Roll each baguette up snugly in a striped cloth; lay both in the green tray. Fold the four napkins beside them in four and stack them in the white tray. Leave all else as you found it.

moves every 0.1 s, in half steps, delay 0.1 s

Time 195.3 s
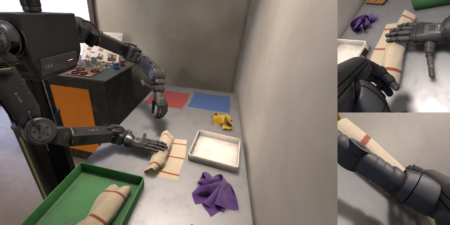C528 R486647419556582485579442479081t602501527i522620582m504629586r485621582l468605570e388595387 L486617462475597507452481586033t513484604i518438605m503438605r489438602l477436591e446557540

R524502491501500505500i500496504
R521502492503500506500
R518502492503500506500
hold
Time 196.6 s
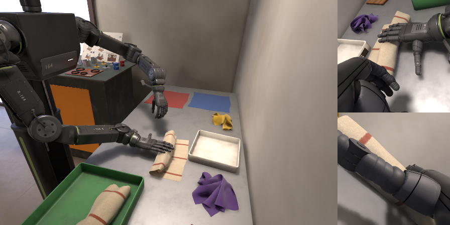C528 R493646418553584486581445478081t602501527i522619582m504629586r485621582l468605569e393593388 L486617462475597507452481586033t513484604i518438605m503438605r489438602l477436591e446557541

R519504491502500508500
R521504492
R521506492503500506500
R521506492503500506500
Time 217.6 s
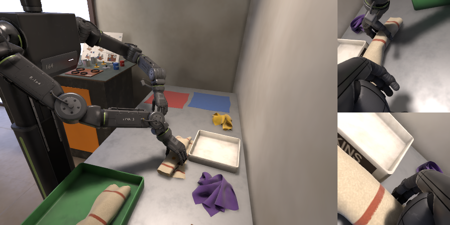C528 R512638404500600500594500466053t514498604i517564606m503563606r489559603l477573592e420573389 L486617462475597507452481586033t513484604i518438605m503438605r489438602l477436591e446557541

Rr500496499
hold
Rl500499500
hold
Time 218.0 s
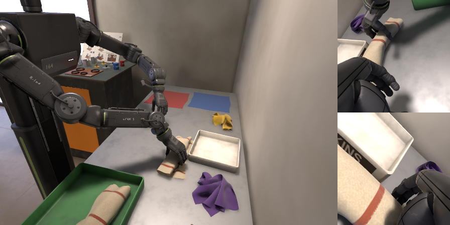C528 R512638404500600500594500466053t514498604i517564605m503563606r489559603l477571592e420573389 L486617462475597507452481586033t513484604i518438605m503438605r489438602l477436591e446557541

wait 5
R496498500
R493496500
R487494502
R480492502
R471490506
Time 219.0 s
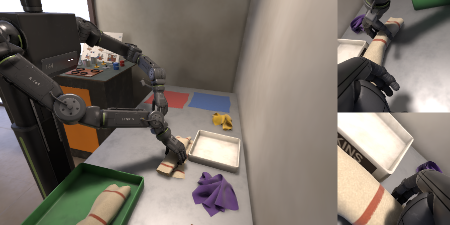C528 R511638404500600500594500466053t514498604i517564605m503563606r489559602l477571592e420574388 L486617462475597507452481586033t513484604i518438605m503438605r489438602l477436591e446557541

R461490512501498498500
R450490514e466524466
R438492519500496500500
R430496521
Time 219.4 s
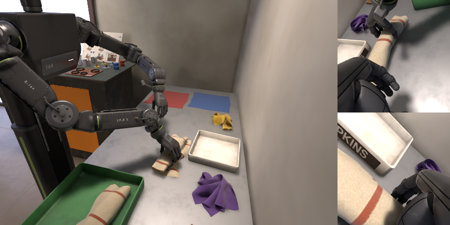C528 R505637406501600500594499466052t515499604i517564605m503562606r489559603l477571592e415578384 L486617462475597507452481586033t513484604i518438605m503438605r489438602l477436591e446557541

R426498524502496501500
R422500526502496501500
R422500526502496501500
R421500528500494500500
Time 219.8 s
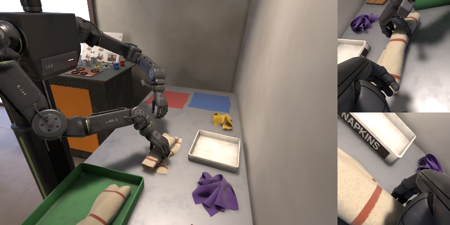C528 R493636410501600500595499468052t515499604i517564605m503562606r489559603l477571592e407583378 L486617462475597507452481586033t513484604i518438605m503438605r489438602l477436591e446557541

R420500525
R420500525499496502500e457518479
R422500526501496503500
R422500526502496501500
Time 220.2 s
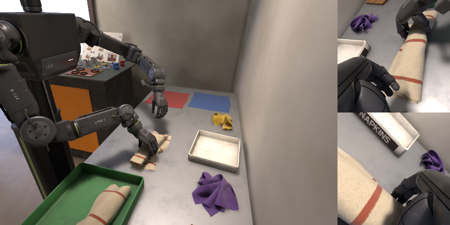C528 R480636415501600500596499471052t515499604i517564605m503562606r489559603l477571592e398587375 L486617462475597507452481586033t513484604i518438605m503438605r489438602l477436591e446557541

R425502525502496501500
R428502523500496500500
R437502521
R446504517
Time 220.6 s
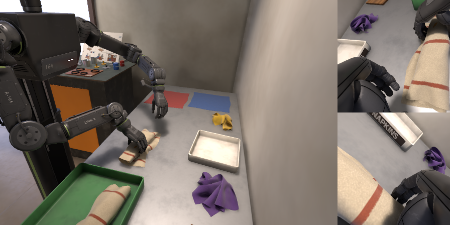C528 R468637419501600500596499473052t515499604i518564605m503562606r489559603l477571592e390590372 L486617462475597507452481586033t513484604i518438605m503438605r489438602l477436591e446557541

R455506513502498501500
R466508510
R474508505
R482506503499500502500
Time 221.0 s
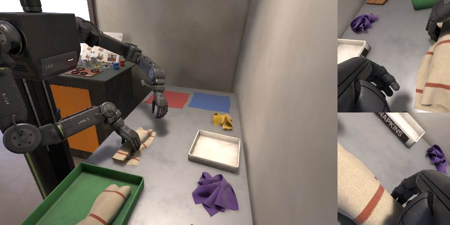C528 R461638421501600501597499474052t515499604i518564605m503562606r489558602l477571592e385591372 L486617462475597507452481586033t513484604i518438605m503438605r489438602l477436591e446557541

R486508501e499498497
hold
hold
R496506500
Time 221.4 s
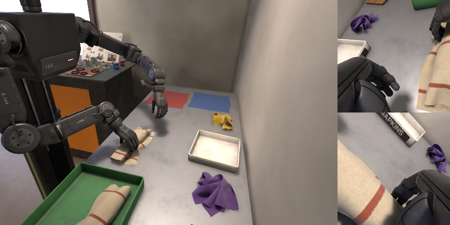C528 R459638422501600500597499474052t515499604i518565605m503562606r489558602l477571592e384591371 L486617462475597507452481586033t513484604i518438605m503438605r489438602l477436591e446557541

hold
hold
hold
hold
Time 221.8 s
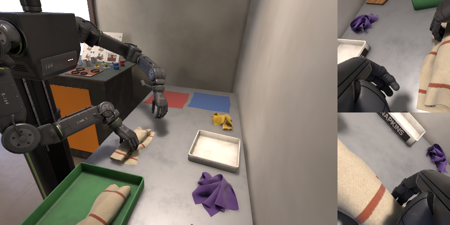C528 R459638422501600500597499474052t515499604i518565605m503562606r489558602l477571592e384591371 L486617462475597507452481586033t513484604i518438605m503438605r489438602l477436591e446557541

hold
hold
hold
hold
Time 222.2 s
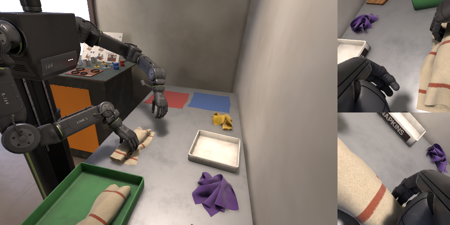C528 R459638422500600500597500474052t514499604i517565605m503562606r489558602l477571592e385591371 L486617462475597507452481586033t513484604i518438605m503438605r489438602l477436591e446557541

hold
hold
hold
Rt499517501i500492500m500497499r500502500l500502500
